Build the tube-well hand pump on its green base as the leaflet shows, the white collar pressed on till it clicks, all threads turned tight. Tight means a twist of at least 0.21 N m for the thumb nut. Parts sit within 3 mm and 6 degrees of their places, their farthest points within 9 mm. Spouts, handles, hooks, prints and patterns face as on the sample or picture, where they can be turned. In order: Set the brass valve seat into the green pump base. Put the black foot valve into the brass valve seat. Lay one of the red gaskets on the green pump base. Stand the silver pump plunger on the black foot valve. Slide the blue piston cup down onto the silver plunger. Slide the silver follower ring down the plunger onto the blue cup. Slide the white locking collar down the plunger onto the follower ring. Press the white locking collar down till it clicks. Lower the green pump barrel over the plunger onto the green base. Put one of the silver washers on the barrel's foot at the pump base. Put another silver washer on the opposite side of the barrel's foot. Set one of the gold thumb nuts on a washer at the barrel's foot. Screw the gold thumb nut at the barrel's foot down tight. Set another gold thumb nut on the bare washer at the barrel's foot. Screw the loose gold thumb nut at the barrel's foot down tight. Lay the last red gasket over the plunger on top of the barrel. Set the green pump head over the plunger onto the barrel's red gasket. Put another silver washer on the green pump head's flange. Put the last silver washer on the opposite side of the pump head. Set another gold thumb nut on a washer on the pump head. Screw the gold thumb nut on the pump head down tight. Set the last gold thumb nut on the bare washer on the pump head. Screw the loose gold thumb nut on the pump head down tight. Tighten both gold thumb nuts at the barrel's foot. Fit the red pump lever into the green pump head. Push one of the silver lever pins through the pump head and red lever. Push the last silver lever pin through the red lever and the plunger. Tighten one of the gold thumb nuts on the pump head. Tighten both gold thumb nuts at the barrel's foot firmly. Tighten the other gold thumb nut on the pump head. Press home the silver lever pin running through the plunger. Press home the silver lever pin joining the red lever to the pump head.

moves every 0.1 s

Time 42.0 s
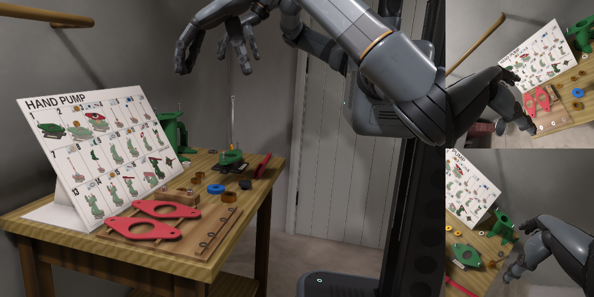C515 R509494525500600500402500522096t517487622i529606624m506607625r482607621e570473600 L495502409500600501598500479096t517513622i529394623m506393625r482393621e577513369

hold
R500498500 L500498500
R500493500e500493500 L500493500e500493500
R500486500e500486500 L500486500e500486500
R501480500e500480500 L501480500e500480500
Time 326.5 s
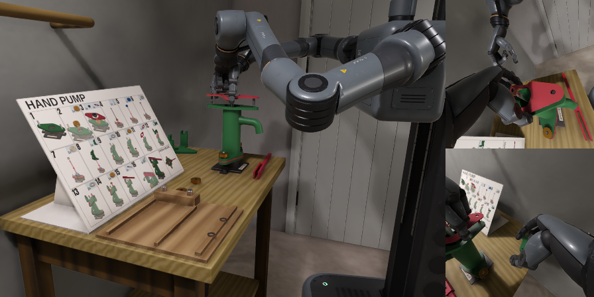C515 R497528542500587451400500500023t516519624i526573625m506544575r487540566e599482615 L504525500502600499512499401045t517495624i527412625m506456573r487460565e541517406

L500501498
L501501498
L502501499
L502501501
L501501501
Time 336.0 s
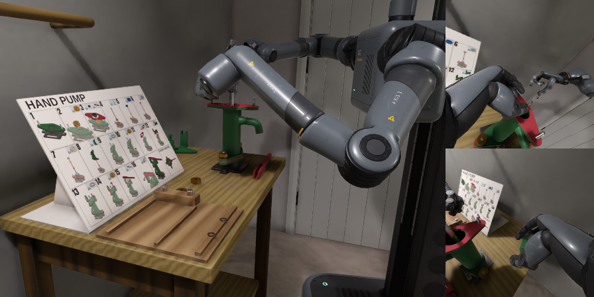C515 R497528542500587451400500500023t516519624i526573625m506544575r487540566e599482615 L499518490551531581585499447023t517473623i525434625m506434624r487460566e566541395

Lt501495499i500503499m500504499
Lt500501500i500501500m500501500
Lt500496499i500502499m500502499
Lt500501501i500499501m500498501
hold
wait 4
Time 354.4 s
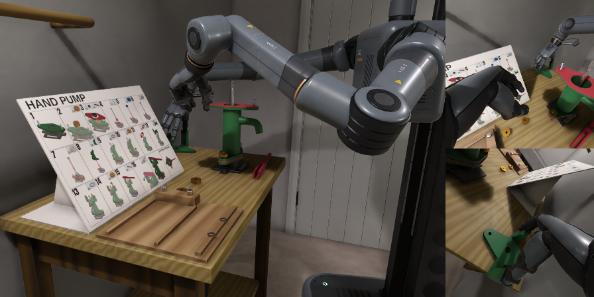C515 R455565551486598511467506406096t517484620i529604624m506617621r482603622e554505580 L483527461526586543587499450030t516477624i526430625m506430625r487460566e561521383

R500502500t500494496i501507496m500505496r499507498
Rt499486493i502515491m500507493r498517491
Rt499481487i502516490m500510490r498518490
Rt500482485i502515490m500507493
Rm500503497r499509493
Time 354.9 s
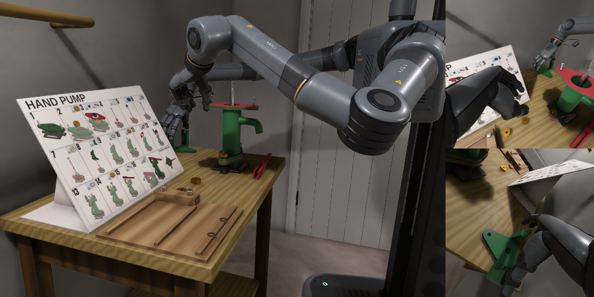C515 R455566551487598512467507406096t517465608i531623613m506627611r480622612e553505580 L483527461526586543587499450030t516477624i526430625m506430625r487460566e561521383

Rt500499498
Rt500501501
Rt500502501
hold
R501498500
R501489500
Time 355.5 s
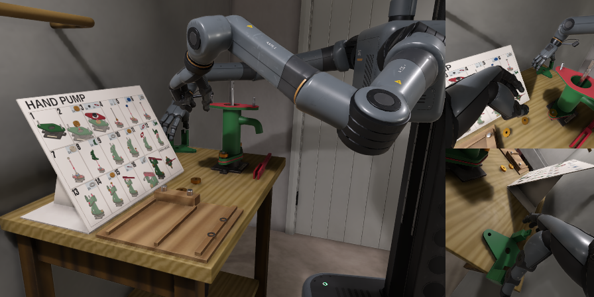C515 R455565551487598512467507406096t517468609i531625611m506627611r480626608e554505580 L483527461526586543587499450030t516477624i526430625m506430625r487460566e561521383

R501479502499500501500
R504477510496501501500
R508483520492502501500
R509489526488502502500
R509492527487502502500
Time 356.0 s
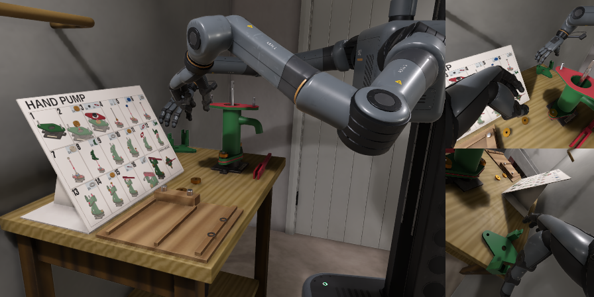C515 R457557556485599504465498406096t517468610i531625611m506627611r480626608e559504588 L483527461526586543587499450030t516477624i526430625m506430625r487460566e561521383

R509493526488502502500e515502517
R509493523490502502500
R505496514494502501500
R502499504
hold
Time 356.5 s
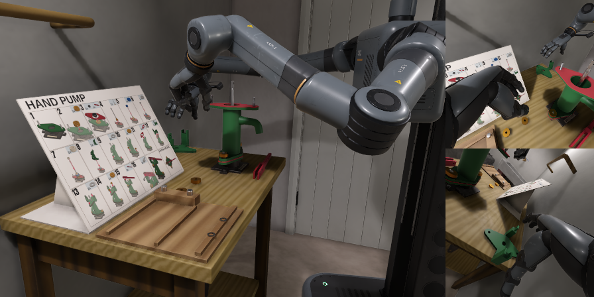C515 R461554566481597487462481409096t517468610i531625611m506627611r480626608e564505594 L483526461526586543587499450030t516477624i526430625m506430625r487460566e561521383

R500500499
hold
hold
Rt499500500i500499501
Rt499503504i499495505m500497503r501491504
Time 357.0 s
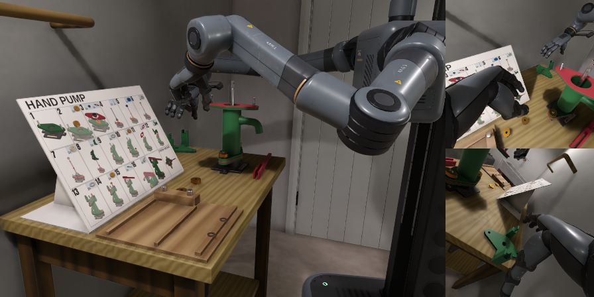C515 R461554566481597488462481409096t517468610i531625611m506627611r480626608e564505594 L483526461526586543587499450030t516477624i526430625m506430625r487460566e561521383

Rt499510508i499489509m500490507r504456507
Rt500514510i498487509m500484511r507423485
Rt500515508i498485508m500483510r506428461
Ri499490505m500489507r503458454
hold
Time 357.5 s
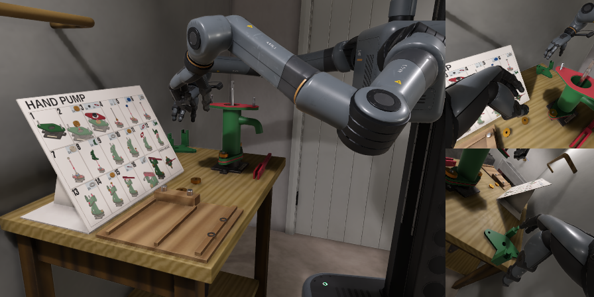C515 R461554566481597488462481409096t517484621i529610622m506610623r487546587e564505594 L483527461526586543587499450030t516477624i526430625m506430625r487460566e561521383

Rt500502501m500498501
Rr500499496
hold
Rt500512502i500495501m500495500
Ri499490501m500489500
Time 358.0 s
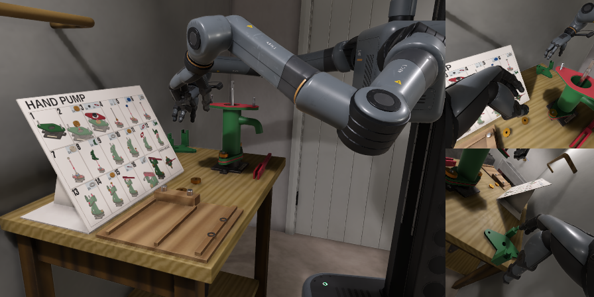C515 R461554566481597488462481409096t517488622i529605624m506606624r487540567e564505594 L483527461526586543587499450030t516477624i526430625m506430625r487460566e561521383

Rt500513501i499489501m500488500
Rt500509500i499487500m500488500
Ri499488500m500488500
Rt500502499i499488500m500488500
Rt500502498i499488500m500488500
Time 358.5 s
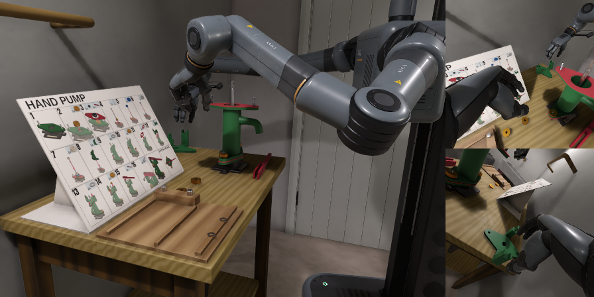C515 R461554566481597488462481409066t517504624i527586625m506587624r487540567e564505594 L483527461526586543587499450030t516477624i526430625m506430625r487460566e561521383

Rt500508499i499488500m500488500
Rt500511500i499488500m500488500
Rt500512500i500495500m500495500
Rt500512500i500496500m500495500
Rt500502500i500499500m500499500
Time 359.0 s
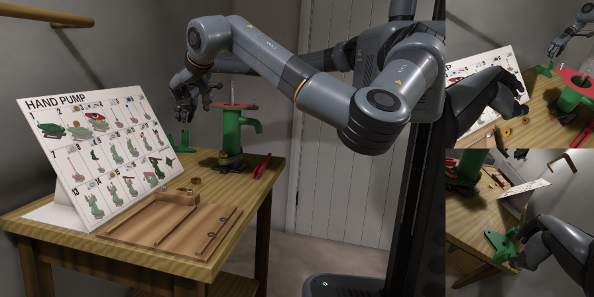C515 R461554566481597488462481409040t517517624i526572625m506573624r487540567e564505594 L483527461526586543587499450030t516477624i526430625m506430625r487460566e561521383

Rt500507499i499493499m500493499r500500499
Rt500501500i500499500m500499500r500501500
Rt500504500
Rt501511498i500497499m500496499r500500499
Rt500501500i500501500m500501500r500499500
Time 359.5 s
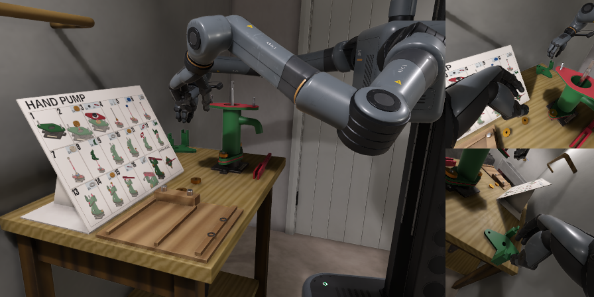C515 R461554566481597488462481409030t517523623i526569624m506570624r487541567e564505594 L483527461526586543587499450030t516477624i526430625m506430625r487460566e561521383

Rt500500501
Rm500503501r500500501
Rt500499500
Ri500501500
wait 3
R500501500
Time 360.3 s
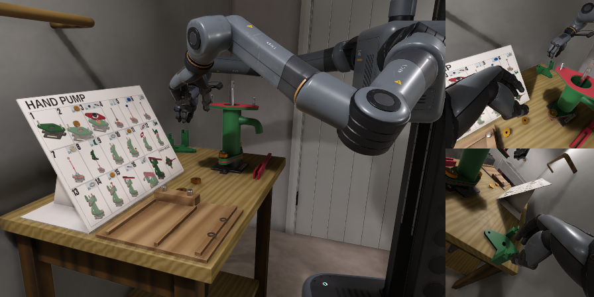C515 R461554566481597488462481409031t517523623i526571624m506571625r487540567e564505594 L483527461526586543587499450030t516477624i526430625m506430625r487460566e561521383

R500503500
R500504500
R500504500499500500500
R500504500
R500504501
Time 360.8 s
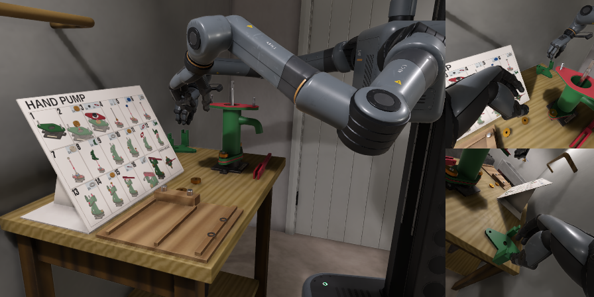C515 R461556566481597487462480410031t517523623i526571624m506571625r487540567e564506593 L483527461526586543587499450030t516477624i526430625m506430625r487460566e561521383

R500504501
R501505500
R501505500500499499500
R500504500
R499503500500500500500
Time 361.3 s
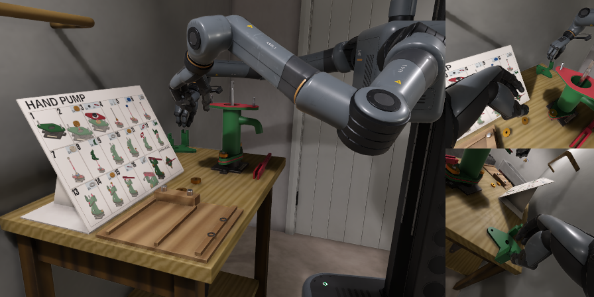C515 R461558566482598487463481409031t517523623i526571624m506571625r487540567e563507592 L483527461526586543587499450030t516477624i526430625m506430625r487460566e561521383

R500502500
hold
hold
hold
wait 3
R500511500
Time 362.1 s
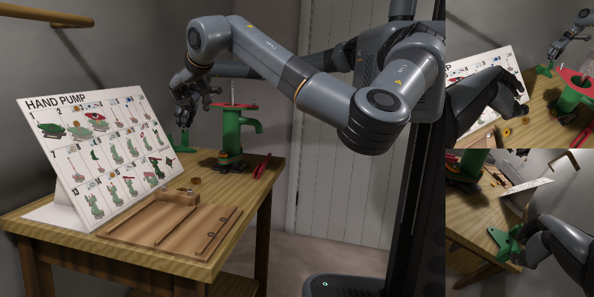C515 R461559566482597487462481409031t517523623i526571624m506571625r487540567e563507592 L483526461526586543587499450030t516477624i526430625m506430625r487460566e561521383

R500522500
R500527499
R500524499
R500520500
R500515500
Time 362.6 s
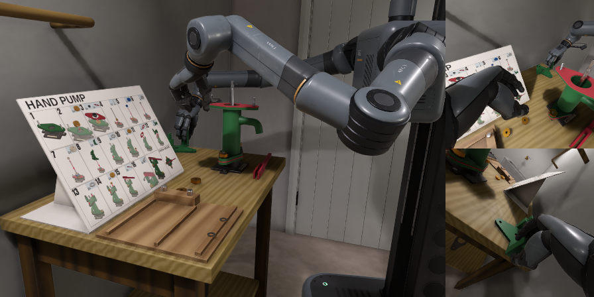C515 R461572566482597487463481409031t517523623i526571624m506571625r487540567e562512589 L483527461526586543587499450030t516477624i526430625m506430625r487460566e561521383

R500507500
hold
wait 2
R500500500
Rt500504500i500496500m500495500
hold
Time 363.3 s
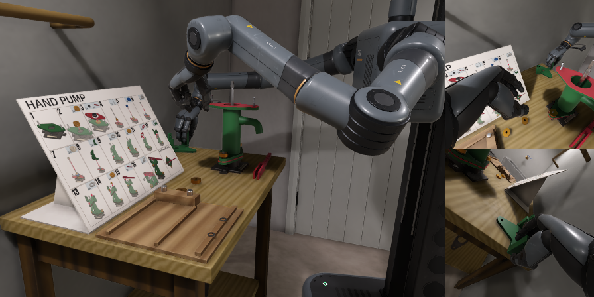C515 R461573566482597487463481409028t517525623i526569625m506569625r487540567e562513588 L483527461526586543587499450030t516477624i526430625m506430625r487460566e561521383

Ri500496500m500495500
Rt500503500i500496500m500495500
Rt500503500i500496500m500495500
Ri500496500m500495500
Rt500503500i500495500m500494500
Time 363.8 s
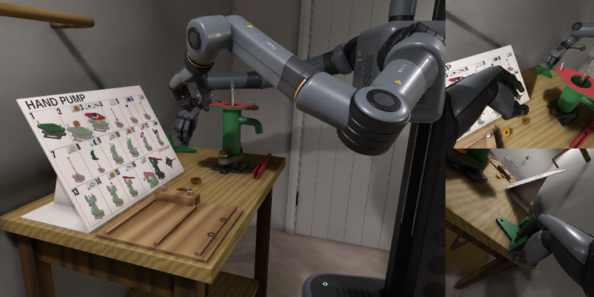C515 R461573566482597487463481409018t517529623i525563625m506562625r487540567e562513588 L483527461526586543587499450030t516477624i526430625m506430625r487460566e561521383

Rt500503500i500495500m500500499
Rt500501500i500495500
Rt500507498i500497498m500494497r500500499
Rt502524491i499489495m500485494r500500497
Rt505538482i498481491m500478490
Rt506540479i498479491m500477489r500500497
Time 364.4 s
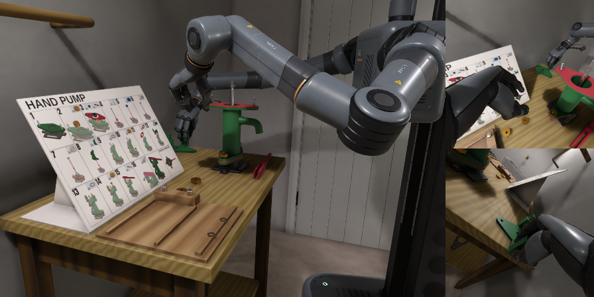C515 R461573566482598487463481409012t517532623i525560624m506560624r487540565e562513588 L483527461526586543587499450030t516477624i526430625m506430625r487460566e561521383

Ri498479491m500478488r500500497
Rt506539479r500500497
Rm500477488r500500497
Rr500500497
R500497500
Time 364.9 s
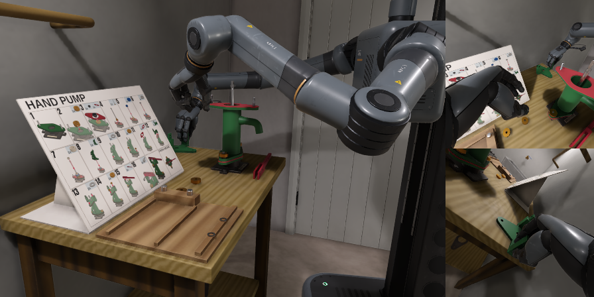C515 R461573566482598487463481409011t517533622i525560624m506560625r487540560e562513588 L483527461526586543587499450030t516477624i526430625m506430625r487460566e561521383

R500492500r500501497
R500488500
R500485500e501491505
R500487500i498478490m500477487r500501499
R501491500
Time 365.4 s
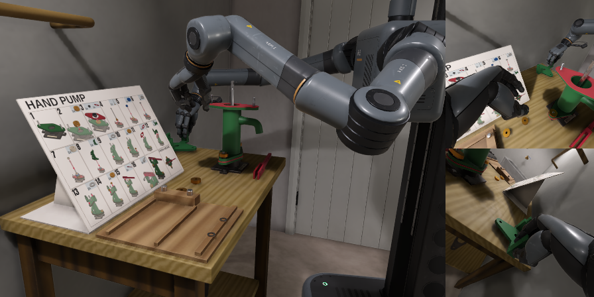C515 R461569566482598487462481409011t516533622i525561625m506561626r487541557e562510590 L482527461526586543587499450030t516477624i526430625m506430625r487460566e561521383

hold
hold
R500497500498500501500t507537480m500475485r500501499
hold
hold
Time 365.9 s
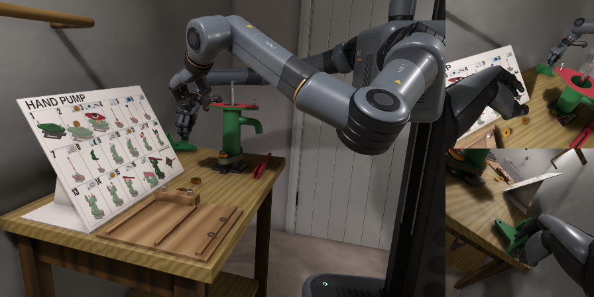C515 R461568566482598487462481409011t517534622i525561625m506561626r486543556e562510590 L482527461526586543587499450030t516477624i526430625m506430625r487460566e561521383

R501496500498500501500
R501495501496500502500
R502495502496500503500
R502496502496500503500
R502496502495499502500
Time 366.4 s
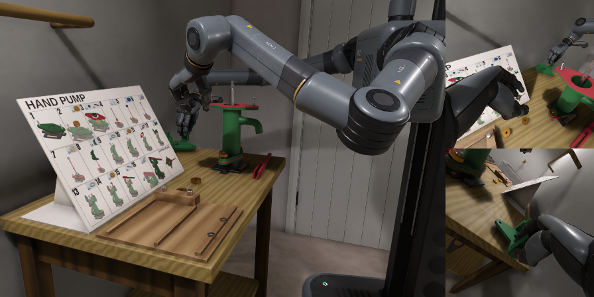C515 R461568567480596483463477410011t517534622i525561625m506561626r486543556e563511591 L482527461526586543587499450030t516477624i526430625m506430625r487460566e561521383

R501495502495499502500
R501495501496500503500
R501495501496500503500
R502496502495500503500
R502496502495500503500
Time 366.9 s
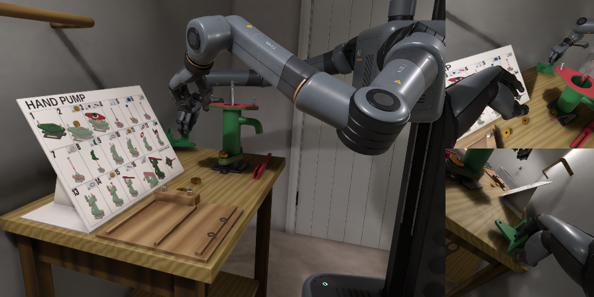C515 R461566567476594477465469412011t517534622i525561625m506561626r486543556e564512591 L482527461526586543587499450030t516477624i526430625m506430625r487460566e561521383

hold
hold
hold
hold
hold
hold
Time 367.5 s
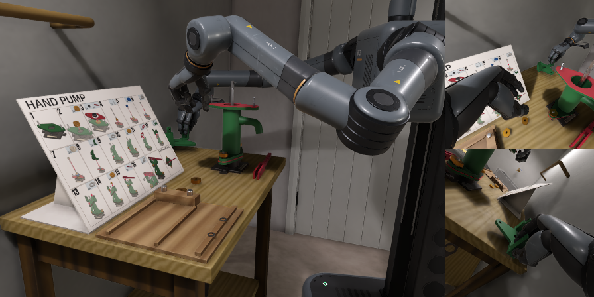C515 R461566568475594475465468412011t517534622i525561625m506561626r486543556e564513591 L482527461526586543587499450030t516477624i526430625m506430625r487460566e561521383

Rt506537481i498476489
R502496499
hold
hold
hold
R502492498498499501500
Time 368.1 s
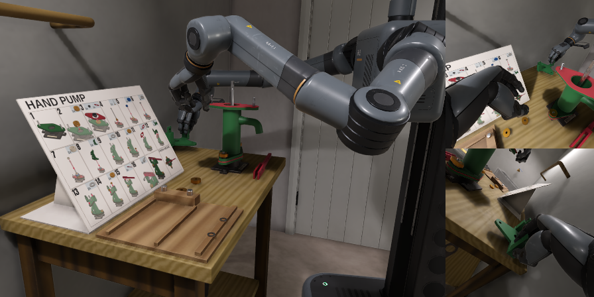C515 R462566568475594475465468412011t517534622i525561625m506561626r486543556e565513592 L482527461526586543587499450030t516477624i526430625m506430625r487460566e561521383

R503488496
R503485494498499501500
R504486495498499501500
R503486494497498501500
R503487495
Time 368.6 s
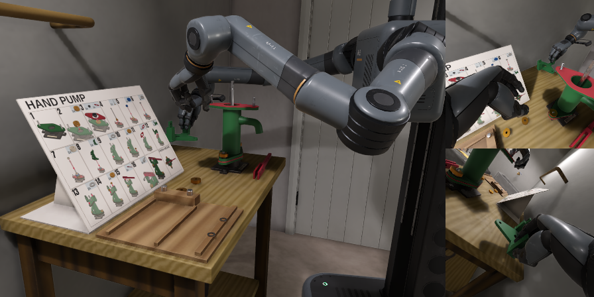C515 R463561565475593473467466412011t517534622i525561625m506561626r486543556e566512594 L482527461526586543587499450030t516477624i526430625m506430625r487460566e561521383

R502490497498499501500
hold
hold
hold
Rt507536481m500474484
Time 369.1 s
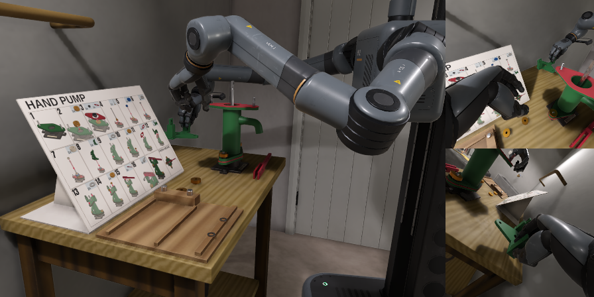C515 R463559564475593472468465412011t517534622i525561625m506561626r486543556e567511594 L482527461526586543587499450030t516477624i526430625m506430625r487460566e561521383

R502495499
R503483497
R505471495
R506463494e507485512
R507462494
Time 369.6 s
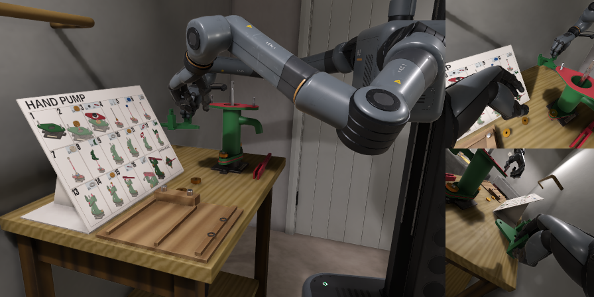C515 R465548562476593472468465412011t518534622i525562625m506561626r486543556e569508597 L482527461526586543587499450030t516477624i526430625m506430625r487460566e561521383

R506461493
R506462493
R506462494498499502500
R506461493
R507461493e503483506
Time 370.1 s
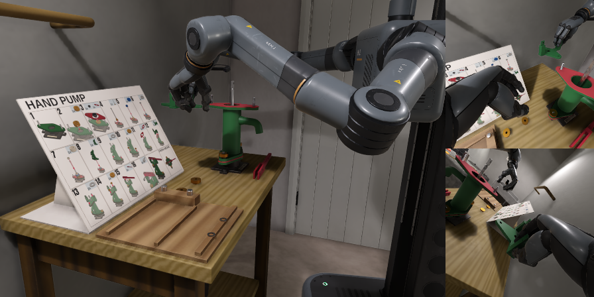C515 R467528558474592471469464412011t518534622i525562625m506561626r486543556e572501601 L482527461526586543587499450030t516477624i526430625m506430625r487460566e561521383

R507461493e503484505
R507463493t505536482i498475488e503486504
R508463492
R510465490
R513467488
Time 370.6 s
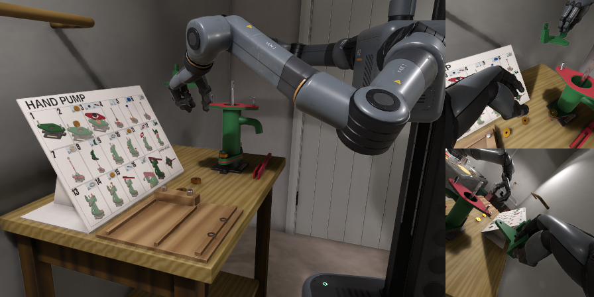C515 R471510554474592471469464412011t517534622i525561625m506561626r486543556e573493604 L482527461526586543587499450030t516477624i526430625m506430625r487460566e561521383

R518470484
R521475481
R524482478499499501500
R526487477
R527492476e516492509
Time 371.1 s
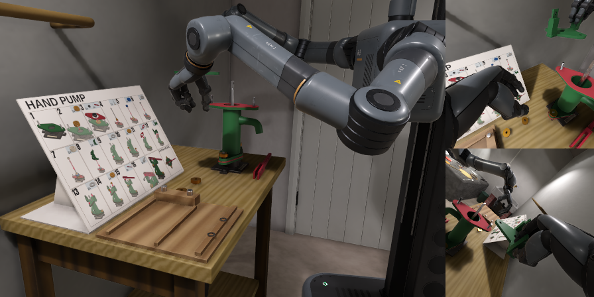C515 R483501543474592472470464412011t517534622i525561625m506561626r486543556e579489607 L482527461526586543587499450030t516477624i526430625m506430625r487460566e561521383

R527495475
R528496475
R527496476498499500500
R527496476
R527496476
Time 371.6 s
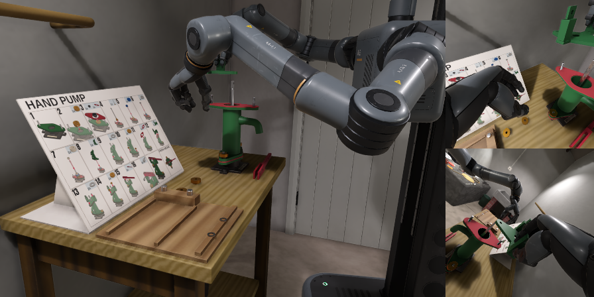C515 R497500529475592471471464412011t517534622i525561625m506561626r486543556e586485611 L482527461526586543587499450030t516477624i526430625m506430625r487460566e561521383

R528496476
R528496476
R527497476499499501500e509489502
R524498478e506492501
R516503486e505496501
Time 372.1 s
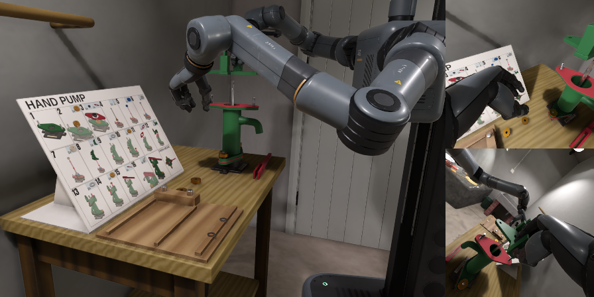C515 R509499518474592471471464411011t517533622i525561625m506561626r486543556e591481612 L482527461526586543587499450030t516477624i526430625m506430625r487460566e561521383

R507507494
R502505500
hold
Rt506535483m500474483
hold
